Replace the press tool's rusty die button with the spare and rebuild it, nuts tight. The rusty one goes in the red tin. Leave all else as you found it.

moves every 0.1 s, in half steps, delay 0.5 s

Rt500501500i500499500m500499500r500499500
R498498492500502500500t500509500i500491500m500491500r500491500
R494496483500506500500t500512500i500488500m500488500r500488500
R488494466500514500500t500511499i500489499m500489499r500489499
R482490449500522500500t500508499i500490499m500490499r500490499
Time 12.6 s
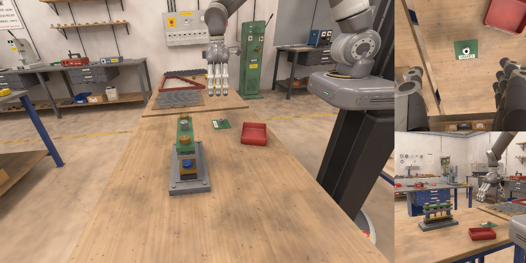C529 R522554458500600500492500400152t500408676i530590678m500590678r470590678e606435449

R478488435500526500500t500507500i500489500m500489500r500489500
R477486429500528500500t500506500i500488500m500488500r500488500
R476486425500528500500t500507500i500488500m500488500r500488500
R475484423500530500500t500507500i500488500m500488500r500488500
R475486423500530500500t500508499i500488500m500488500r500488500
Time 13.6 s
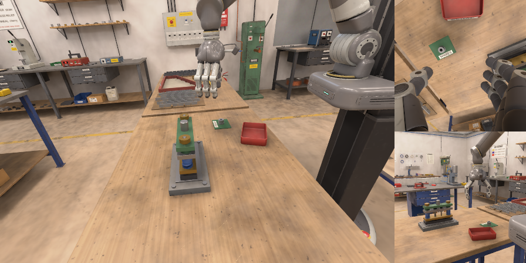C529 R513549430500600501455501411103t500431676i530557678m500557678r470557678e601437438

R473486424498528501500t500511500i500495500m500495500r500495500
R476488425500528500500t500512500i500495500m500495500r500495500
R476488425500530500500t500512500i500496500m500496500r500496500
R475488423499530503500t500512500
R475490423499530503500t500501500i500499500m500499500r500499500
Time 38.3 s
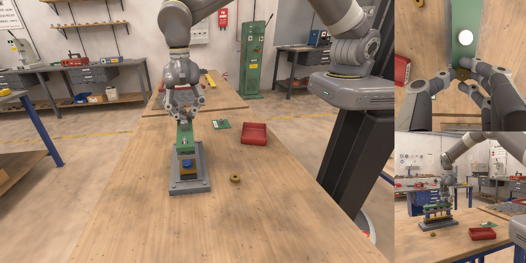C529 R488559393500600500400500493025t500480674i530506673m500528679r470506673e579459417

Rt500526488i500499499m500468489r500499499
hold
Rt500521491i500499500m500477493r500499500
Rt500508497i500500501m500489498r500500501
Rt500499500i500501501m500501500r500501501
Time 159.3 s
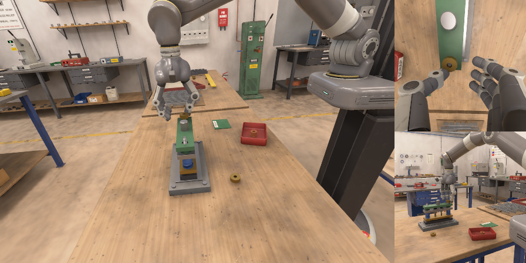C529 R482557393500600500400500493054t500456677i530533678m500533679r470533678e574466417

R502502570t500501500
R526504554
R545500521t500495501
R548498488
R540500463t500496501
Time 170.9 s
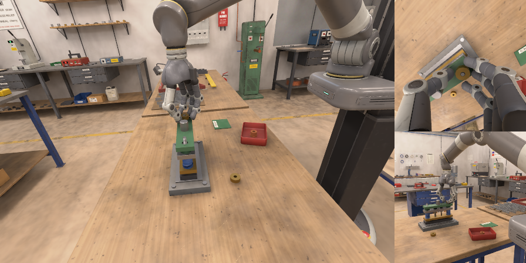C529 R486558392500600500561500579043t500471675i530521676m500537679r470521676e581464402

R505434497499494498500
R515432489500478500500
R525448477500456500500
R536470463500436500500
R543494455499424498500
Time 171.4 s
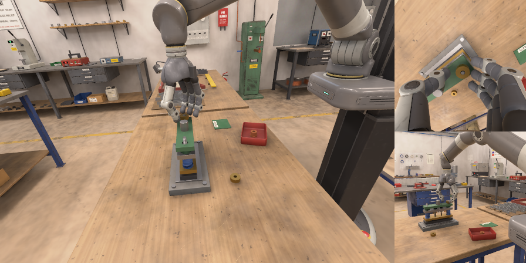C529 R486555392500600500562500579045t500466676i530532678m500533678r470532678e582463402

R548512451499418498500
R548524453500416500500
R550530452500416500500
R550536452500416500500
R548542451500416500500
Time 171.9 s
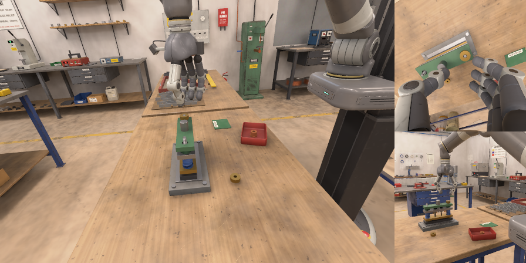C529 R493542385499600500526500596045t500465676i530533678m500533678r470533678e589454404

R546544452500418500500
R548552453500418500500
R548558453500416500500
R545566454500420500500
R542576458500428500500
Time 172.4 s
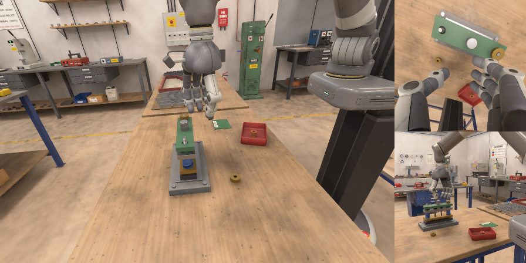C529 R507550372500600500447500585045t500465676i530533678m500533678r470533678e595449404

R535582466500442500500
R524582475499458498500
R514568487499476498500
R505548496498490501500
R502524499
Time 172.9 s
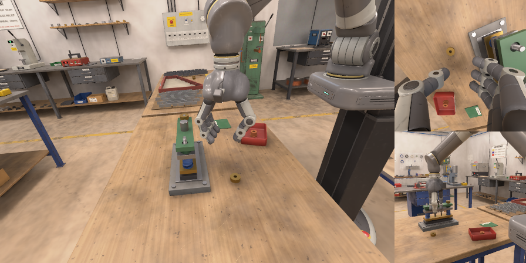C529 R520566359500600500402500521045t500465676i530533678m500533678r470533678e594451403

hold
hold
R501502502
R501512502
R501524502
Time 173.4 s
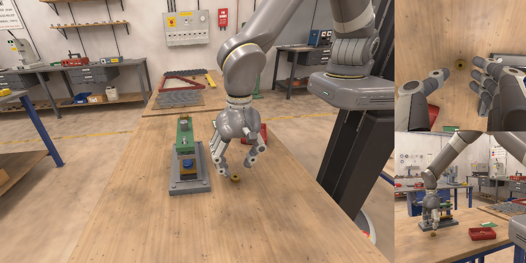C529 R525585354500600500400500492045t500465676i530533678m500533678r470533678e590457399

R500536500
R502540499
R503534501
R501522502
R498510501
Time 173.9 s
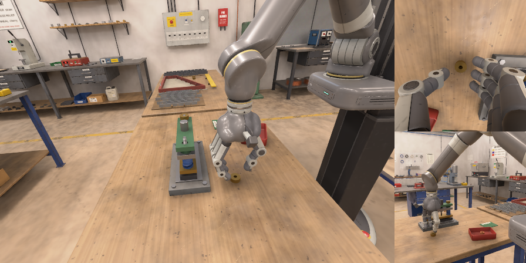C529 R525588354500600500400500493045t500465676i530533678m500533678r470533678e589458399

hold
hold
Rt500504500i500496500m500496500r500496500
Rt500512500i500488500m500488500r500488500
Ri500488500m500488500
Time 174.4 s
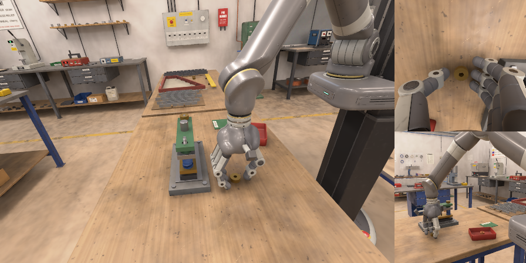C529 R525595354500600500400500493045t500465676i530533678m500533678r470533678e586461397

Rt500512500i500488500m500488500r500488500
Rt500500499i500501500m500500499r500501500
Rt500502498i500503499m500499498r500503499
Rt500505497i500502499m500497498r500502499
Rt500506498
Rt500507498i500497499m500494499r500497499
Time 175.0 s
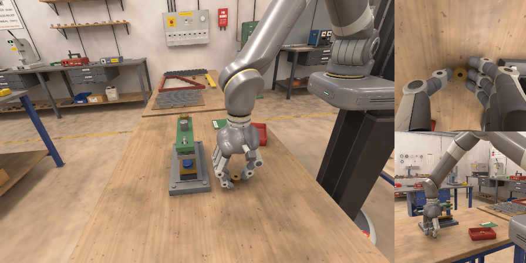C529 R525595354500600500400500493028t500474676i530521678m500525679r470521678e586461397

hold
Rm500493499
hold
Ri500499500m500493498r500499500
R500498500
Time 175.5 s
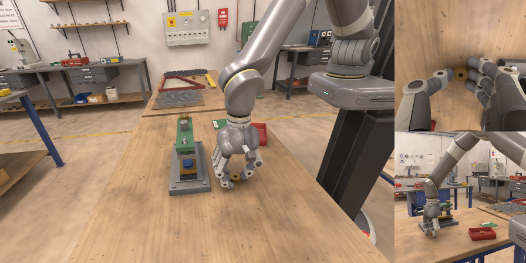C529 R525595354500600500400500493027t500475675i530522677m500526678r470522677e586461397

R500488500
R500472500
R498444501
R496418502
R487404502
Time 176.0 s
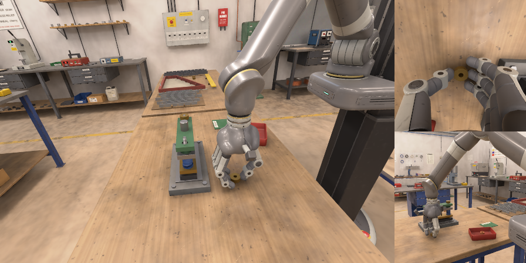C529 R525595354500600500400500493027t500475675i530520677m500526678r470520676e586461397

R476400500
R459404502
R446412503
R433424503
R419438503
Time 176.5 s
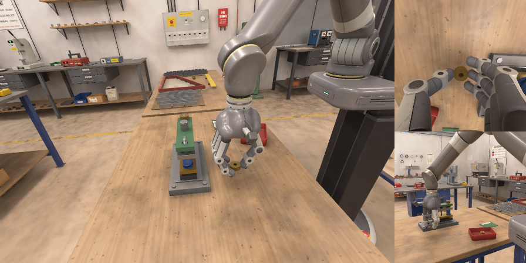C529 R524578355500600499400500493027t500476675i530520677m500526678r470520676e592454401

R409452503
R411466504
R427482504
R448498503
R471510500
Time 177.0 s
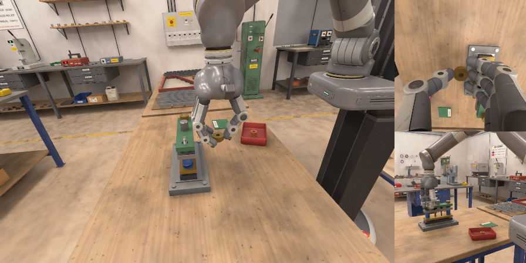C529 R507555355500600500400500493027t500476675i530520677m500526678r470520676e588456403

R487516500
R496510500
Rm500492498
hold
hold
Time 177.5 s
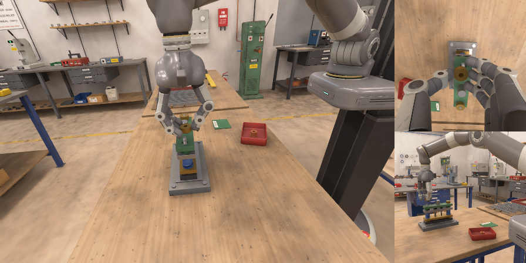C529 R490551355501600500400501493027t500476675i530520677m500526678r470520676e577471401

R500504500
R500510500
R501516502
R501516502
R500512500
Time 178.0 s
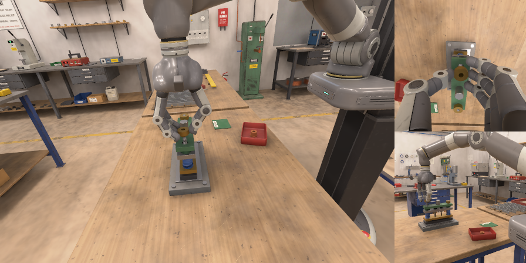C529 R489553355500600500400500493027t500476675i530520677m500526678r470520676e576471401

R500510500
hold
hold
R500498500
hold
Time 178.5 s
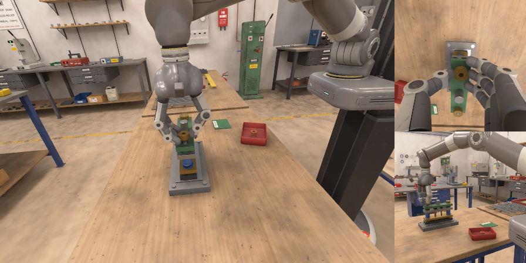C529 R489556355500600500400500493027t500476675i530520677m500526678r470520676e576472401

Rt500504499m500494498
Rt500501500m500498500
Rt500499500i500501500m500501500r500501500
Rt500498500i500502500m500502500r500502500
Rt500497500i500504500m500504500r500504500
Rt500496500i500505500m500504500r500505500
Rt500493500i500510501m500506500r500509501
Ri500509501r500509501
Rt500495500i500507501r500507501
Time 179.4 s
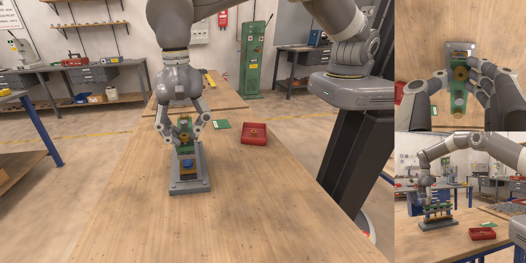C529 R489557355500600500400500493030t500473676i530520677m500526678r470521676e576472401

hold
R497500499
R482500486
R467502473
R460504468501500502500
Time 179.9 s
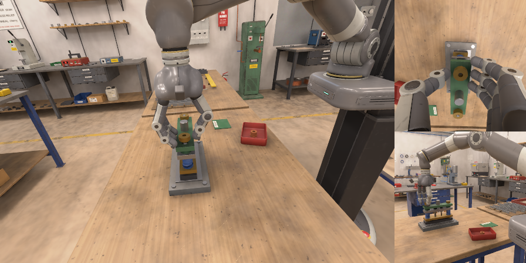C529 R489557355500600500400500493043t500466676i530531677m500533678r470531677e576472401

R455502479497500508500
R452502496493500514500
R456500523494500512500t500504500
R466500545
R484502561504500498500t500504500
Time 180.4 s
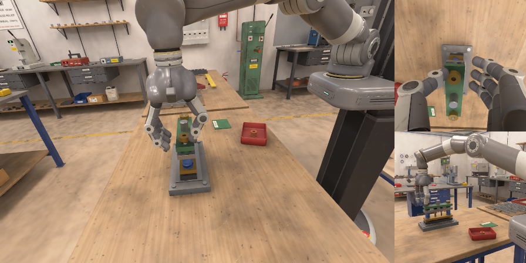C529 R484557350500600500400500493048t500462676i530532678m500533678r470532678e571484397

R508502567506498490500t500499500
R531502543506498488500t500494501
R544502508504498494500t500493501
R543500479
R537500456t500494501
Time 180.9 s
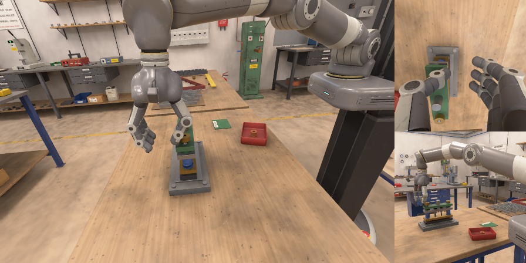C529 R475557355494600497400494494038t500472675i530532678m500533678r470532678e568488400

R517500434t500493501
R497500419497500499500
R468502442495502509500t500506499
R453504489493502514500t500508499
R458494529494502510500
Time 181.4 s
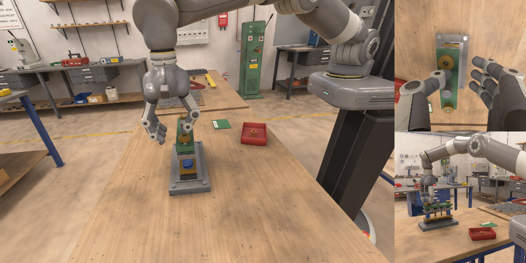C529 R483558360499600501400499493044t500466676i530532678m500533678r470532678e572478401

R467498547t500504500
R480504565504500498500t500503500
R503504576506498490500
R530504550504498489500t500493502
R544502508504498494500t500494501
